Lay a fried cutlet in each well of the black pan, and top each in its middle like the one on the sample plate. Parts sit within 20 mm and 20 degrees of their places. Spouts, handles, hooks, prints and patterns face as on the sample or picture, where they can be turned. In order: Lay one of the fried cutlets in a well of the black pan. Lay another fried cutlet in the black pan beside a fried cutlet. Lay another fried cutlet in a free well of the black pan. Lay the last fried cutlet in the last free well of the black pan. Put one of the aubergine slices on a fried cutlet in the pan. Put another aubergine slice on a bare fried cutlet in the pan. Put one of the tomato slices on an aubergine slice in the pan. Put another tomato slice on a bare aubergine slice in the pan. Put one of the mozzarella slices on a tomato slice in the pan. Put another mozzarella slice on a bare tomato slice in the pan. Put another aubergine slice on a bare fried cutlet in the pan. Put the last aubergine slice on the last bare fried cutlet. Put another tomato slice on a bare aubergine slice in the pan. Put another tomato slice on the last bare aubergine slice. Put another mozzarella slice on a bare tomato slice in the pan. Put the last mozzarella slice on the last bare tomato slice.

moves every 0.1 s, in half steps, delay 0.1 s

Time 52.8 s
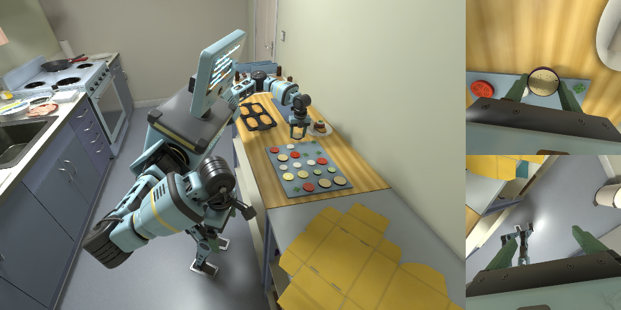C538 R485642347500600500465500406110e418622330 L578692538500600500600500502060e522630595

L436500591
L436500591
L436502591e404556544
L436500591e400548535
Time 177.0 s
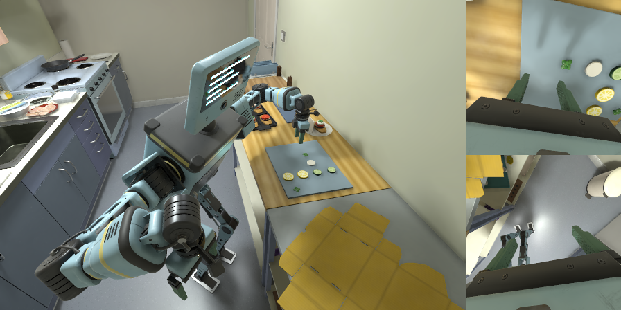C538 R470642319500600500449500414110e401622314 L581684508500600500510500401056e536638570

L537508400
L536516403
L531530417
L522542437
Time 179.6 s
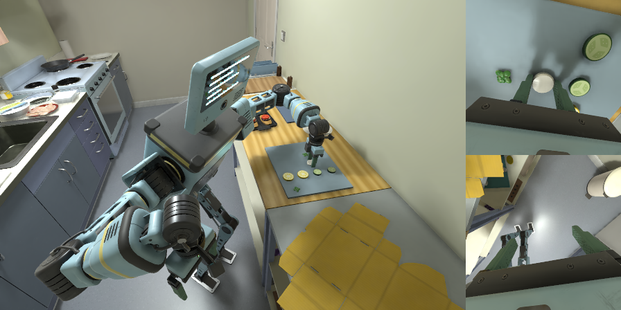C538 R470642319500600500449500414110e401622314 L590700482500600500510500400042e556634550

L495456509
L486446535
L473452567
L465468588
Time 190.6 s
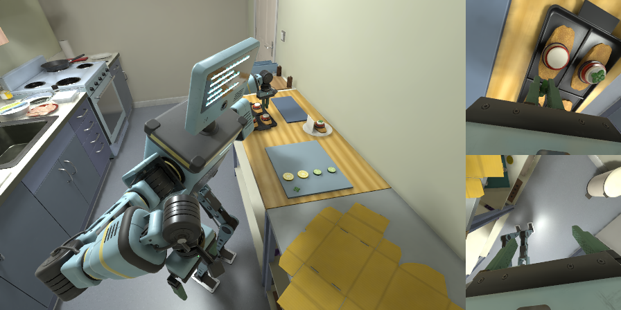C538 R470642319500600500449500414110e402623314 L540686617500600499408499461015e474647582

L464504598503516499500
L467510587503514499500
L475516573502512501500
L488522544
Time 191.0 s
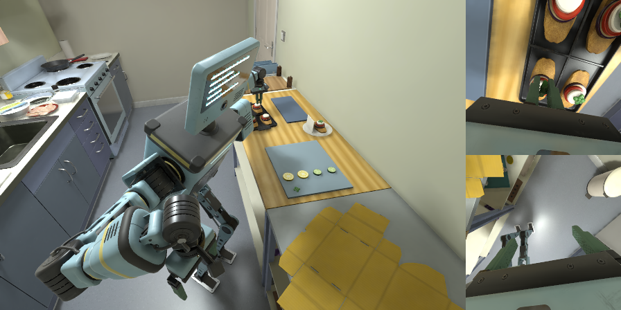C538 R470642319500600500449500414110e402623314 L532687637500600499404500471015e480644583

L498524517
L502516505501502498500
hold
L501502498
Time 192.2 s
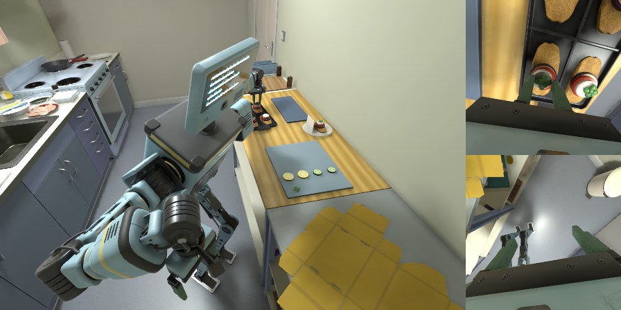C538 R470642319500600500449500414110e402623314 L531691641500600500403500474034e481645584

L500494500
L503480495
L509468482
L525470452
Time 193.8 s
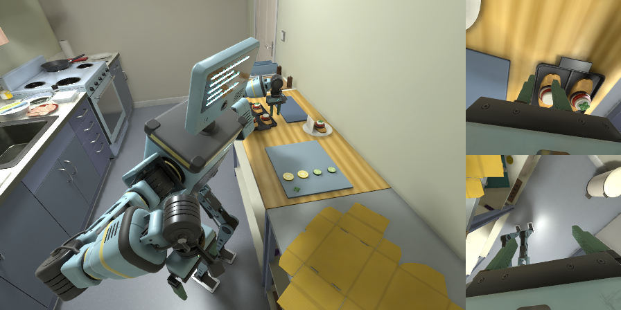C538 R471642319500600500449500414110e402623314 L557684579500600501403500477034e484651583

L527500394499504502500
L525500393
L522500394
L520500395498502499500
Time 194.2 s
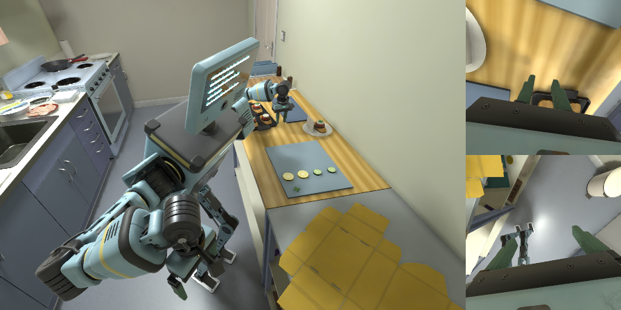C538 R470642319500600500449500414110e402623314 L563684555500600501402500479034e496649583

L518500394
L514500392e575474488
L513500394499502502500
L512502393
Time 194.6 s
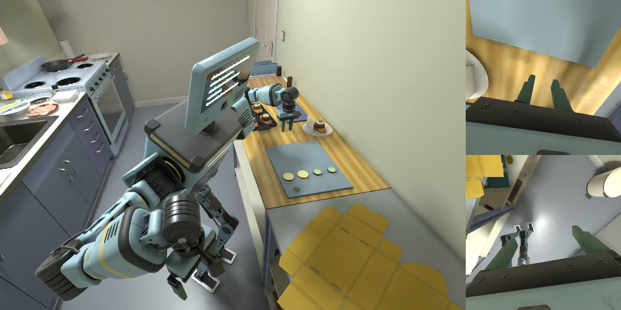C538 R470642319500600500449500414110e402622314 L567684532500600501402500480034e513645580

L510500392498502499500
L505500392498502499500
L503500393
L501500392500502500500
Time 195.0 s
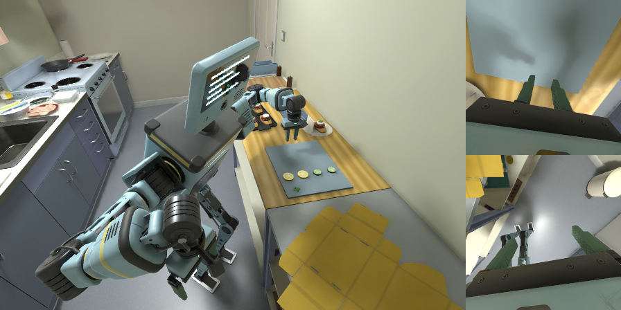C538 R470642319500600500449500414110e402622314 L568684508500600500402500482034e532639572

L501500392500504500500
L498500393
Re500500500 L495500391e578476421
L492500392498502499500e573480414
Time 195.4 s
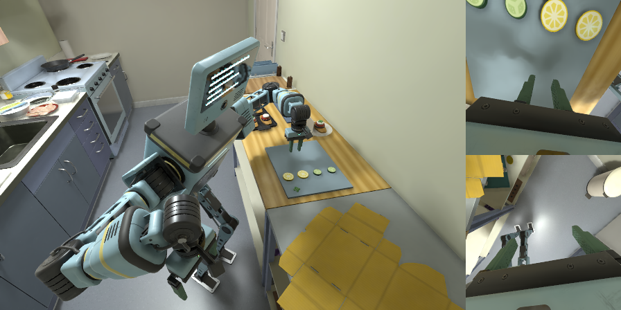C538 R470642319500600500449500414110e402622314 L568684484500600501401500483034e551632556

L491500393e567482409
L489500392497502501500e557480406
L487504393499502502500e547468398
L486512395500502500500
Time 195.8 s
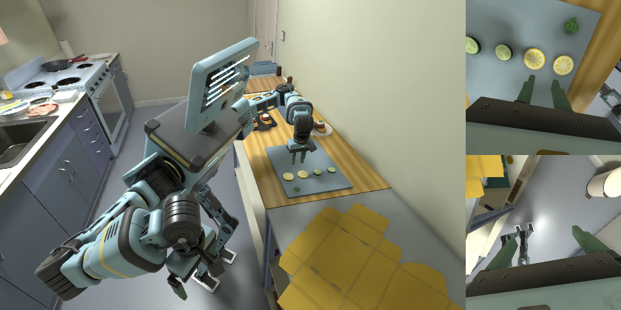C538 R470642319500600500449500414110e402622314 L566684460500600500401500485034e564627534

L485522401
L487538423498502499500
L491548445
L494544472
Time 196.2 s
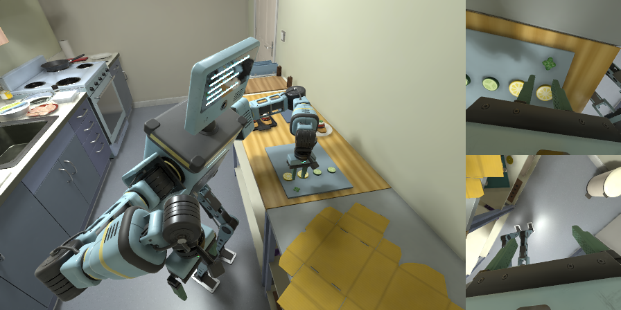C538 R470642318500600500449500414110e401622314 L563690441500600501401500486034e570626515

L498532490
L500518500
hold
L500500500
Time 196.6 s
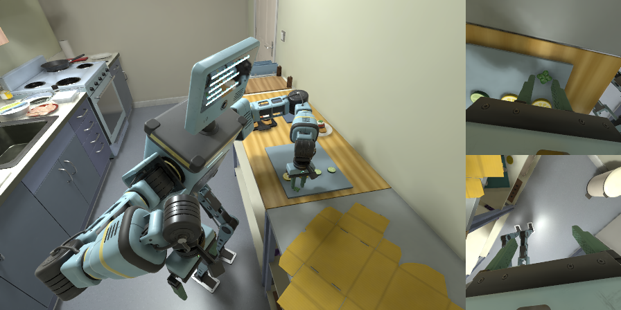C538 R470642319500600500449500414110e401622314 L562696438500600500401500486034e570628514

hold
L500500500499502502507
L499502497e501510498
L498508495
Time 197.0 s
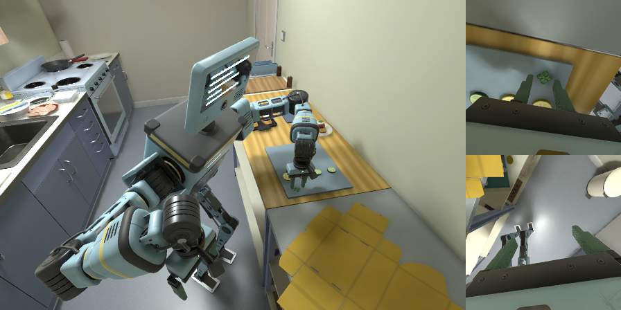C538 R470642319500600500449500414110e401622314 L562696438500600499401500487041e571629514

L497516496
L501520498e500494491
L500518500e499490488
L500510500e499492493
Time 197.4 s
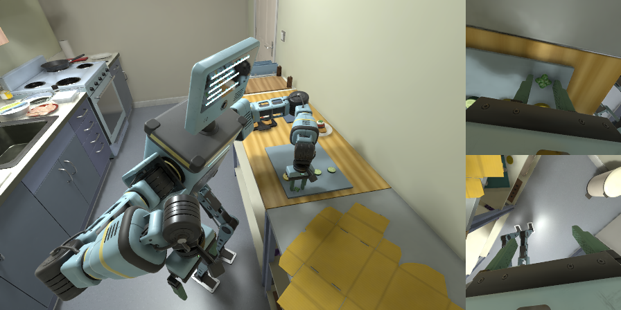C538 R470642319500600500449500414110e402623314 L562700437500600500401500487041e571628512

hold
hold
hold
L502500501500500500474
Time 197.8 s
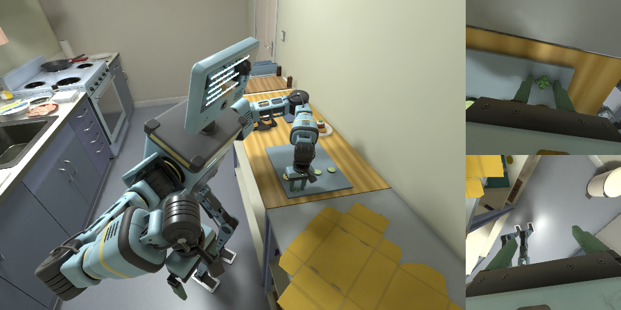C538 R470642319500600500449500414110e401622314 L562700437500600500401500487040e571628512

L502498501
L500498500
hold
hold
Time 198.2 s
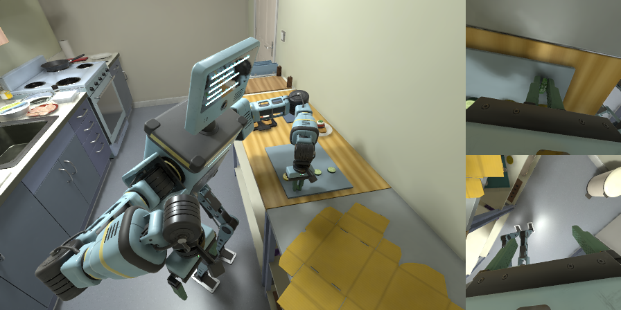C538 R470642319500600500449500414110e402622314 L562700437500600500401500487015e571628512

hold
hold
hold
L501476503
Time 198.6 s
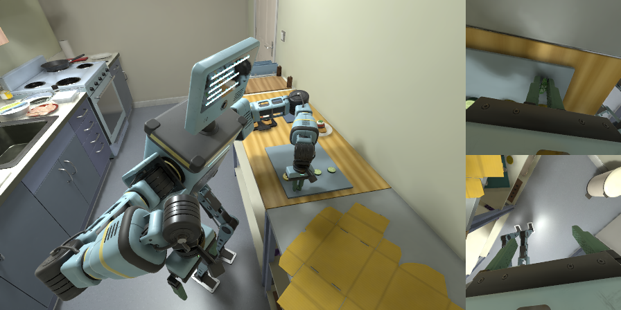C538 R470642319500600500449500414110e401622314 L562700437500600500401500487015e571628512

L502452510
L508440536500498500500
L514442567
L519458592502498501500e473496594
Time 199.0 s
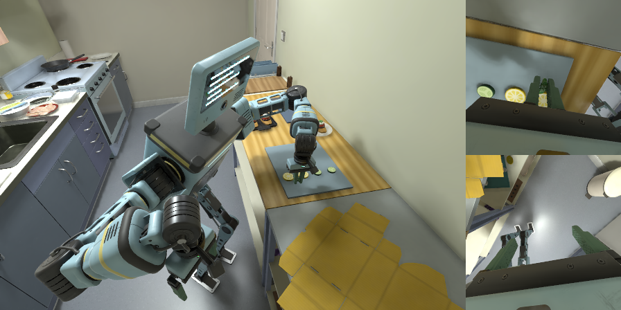C538 R470642318500600500449500414110e401622314 L564688445500600499401500486015e568622522

L519478605502498501500e464514610
L516492610500498500500e455526610
L515498612500498500500
L512500610502496501500
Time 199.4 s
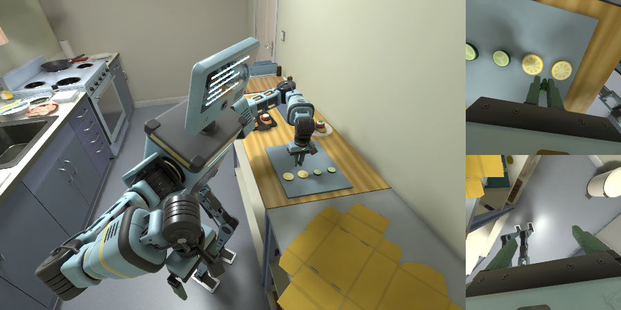C538 R470642319500600500449500414110e401622314 L568685469500600499401500485015e558627546

L509500611
L506500612501498498500
L504500611501498498500
L500500611
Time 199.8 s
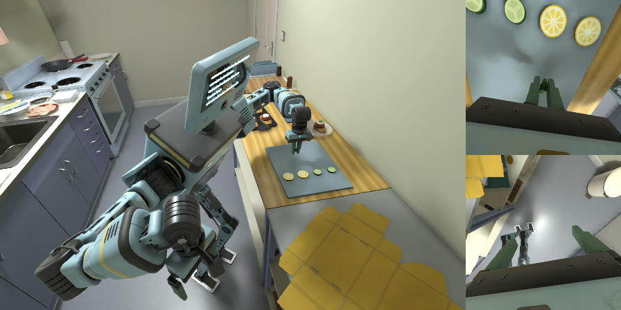C538 R470642319500600500449500414110e401622314 L569685494500600499402500482015e541635566

L497500612502498501500
L494500613502496501500
L491500611e410544541
L488500612501496498500e408538533
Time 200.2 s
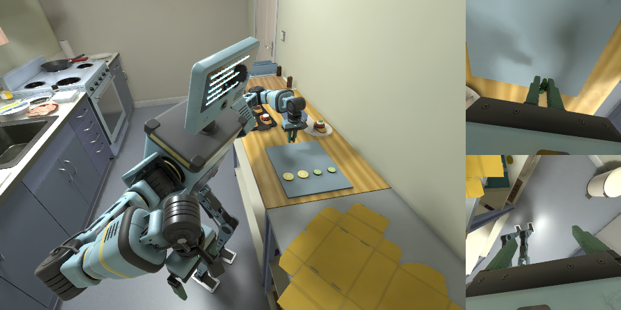C538 R470642319500600500449500414110e401622314 L568685518499600499402499481015e521647577

L486498612e409530526
L482498610e412514521
L478500609502498501500e416496517
L476500609502496501500e416490514
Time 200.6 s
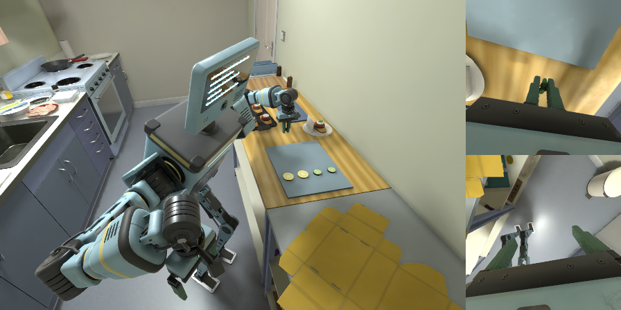C538 R470642319500600500449500414110e401622314 L563685542500600499402499479015e501650582

L474498609
L472498608501498498500
L469500606501496498500
L465500604
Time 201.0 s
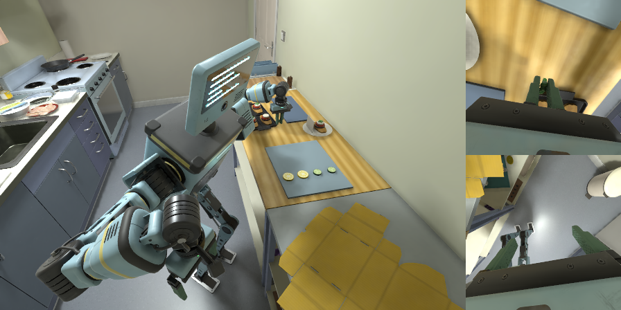C538 R470642319500600500449500414110e402623314 L557685566500600499403500476015e485652583

L462500605502498501500
L459502603502498501500e453492495
L458504600
L460508588501498498500
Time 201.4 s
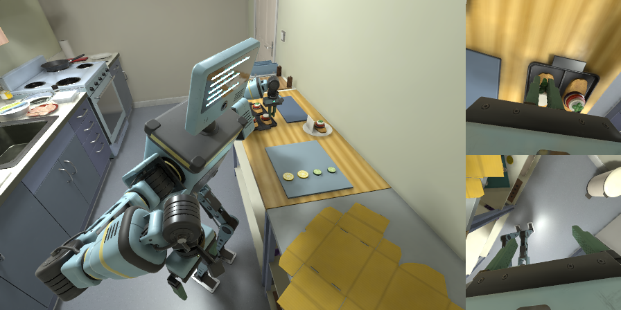C538 R470642319500600500449500414110e402622314 L548686589499600500403499475015e474651582

L468514569501496498500
L482522542
L493526517502500501500
L498516504
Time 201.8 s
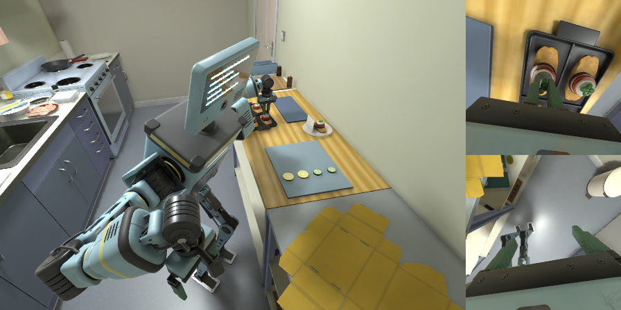C538 R470642319500600500449500414110e402623314 L543690599500600500403500474015e470653581

L500506500
hold
hold
L500498500500500500519
hold
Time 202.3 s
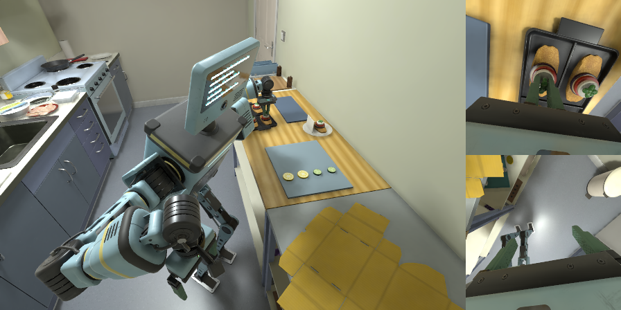C538 R470642319500600500449500414110e402623314 L543691599500600500403500474015e470653581

hold
hold
hold
L500498500
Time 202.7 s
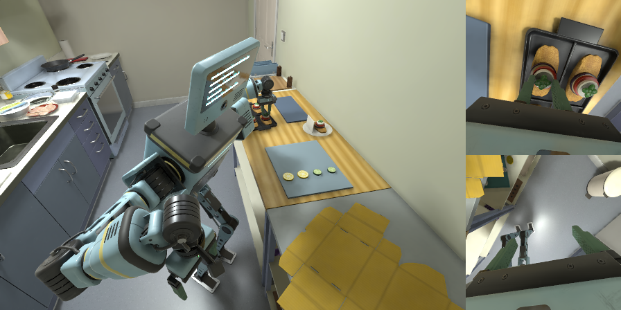C538 R470642319500600500449500414110e402623314 L543691599500600500403500474034e470653581

L500492500
L500478500
L498460495
L490438481
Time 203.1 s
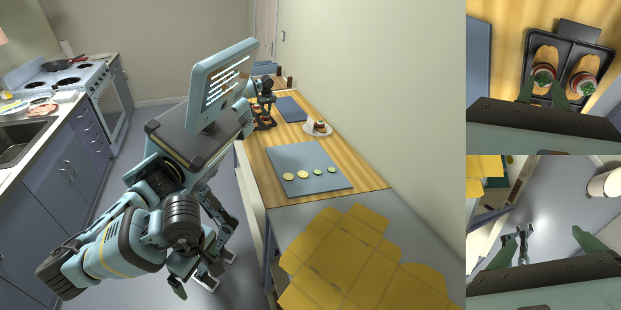C538 R470642319500600500449500414110e402623314 L543687599500600500403500474034e471651581

L479424462e481452501
L469436443e468456497
L461458432
L466476441
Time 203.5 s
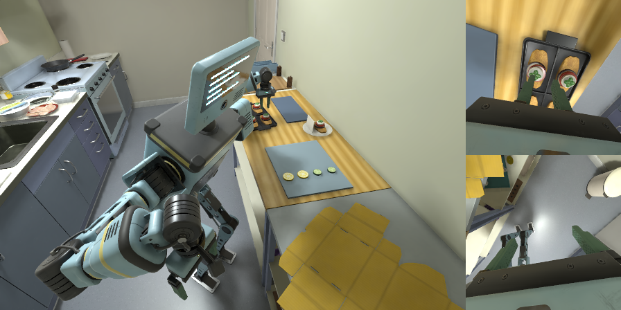C538 R470642318500600500449500414110e402623314 L538673590500600501403500474034e465644581

L476484456
L488492476
L495498493
hold
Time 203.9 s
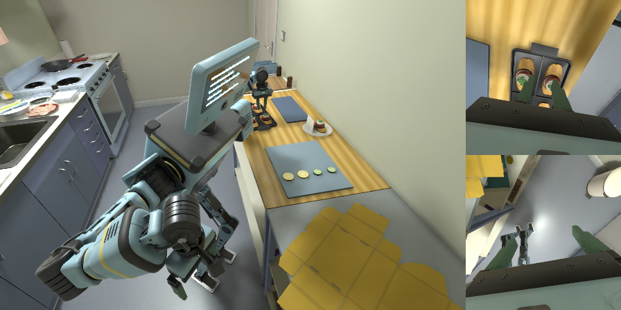C538 R470642319500600500449500414110e402623314 L533670582500600501404500474034e462645580

L500502500
hold
hold
L506490485500500500540
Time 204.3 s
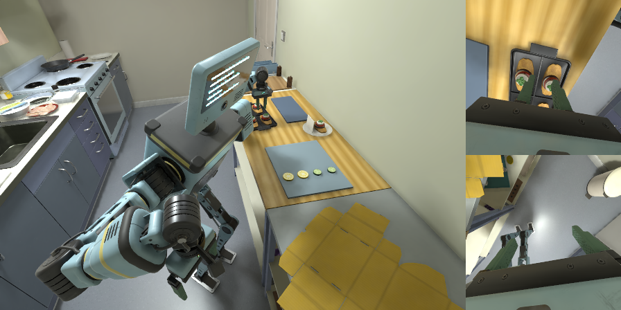C538 R470642319500600500449500414110e402623314 L533670582500600500404500474034e462645580

L512478465500500500540
L516466445500500500540
L521458432500500500540
L521456427499500502540
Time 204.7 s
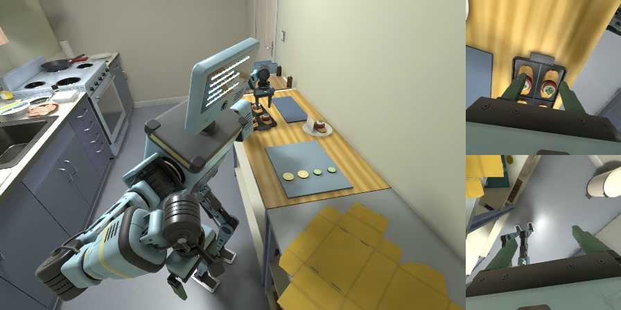C538 R470642319500600500449500414110e402623314 L537663571500600500404500474081e468642582

L520460433499500502529e544464510
L517468448e535468507
L512476461e525476504
L505488478
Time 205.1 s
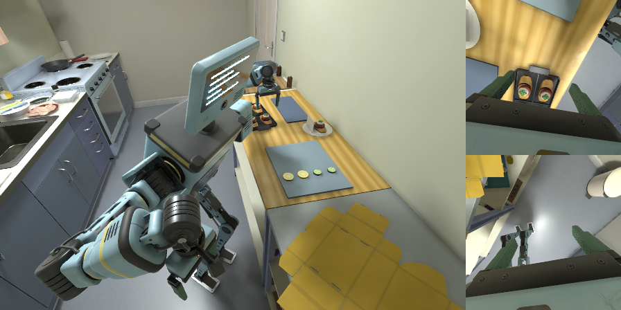C538 R471642319500600500449500414110e401622314 L540656559500600500404500473110e476635583

hold
hold
hold
hold
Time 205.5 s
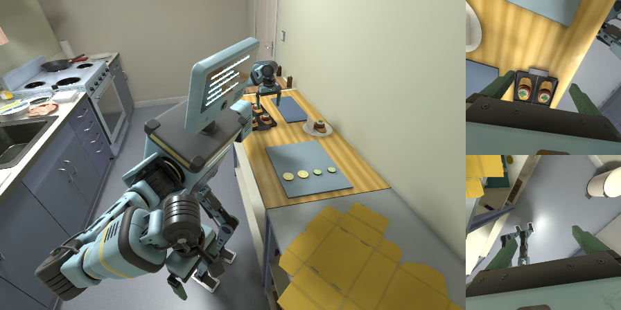C538 R470642319500600500449500414110e402622314 L540655558500600500404500474110e477635583

hold
hold
hold
hold
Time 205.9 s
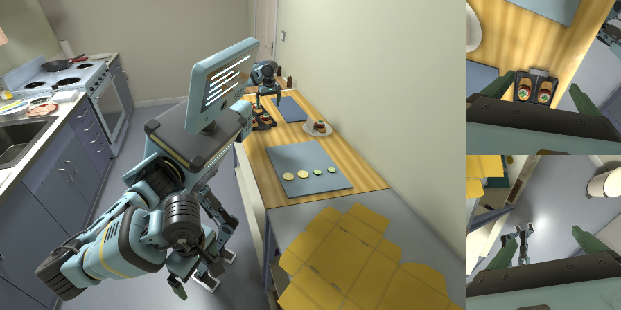C538 R470642319500600500449500414110e402622314 L540655558500600500404500474110e477635583

hold
hold
hold
hold
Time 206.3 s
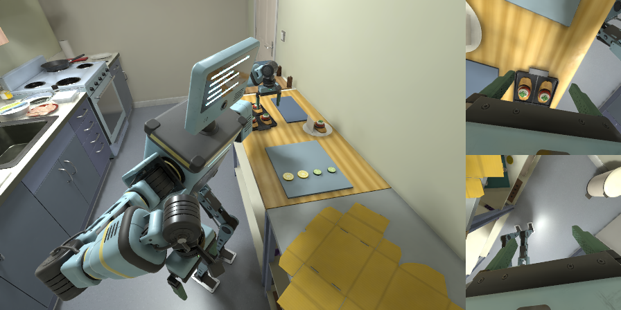C538 R470642319500600500449500414110e402622314 L540655558500600500404500474110e477635583

done
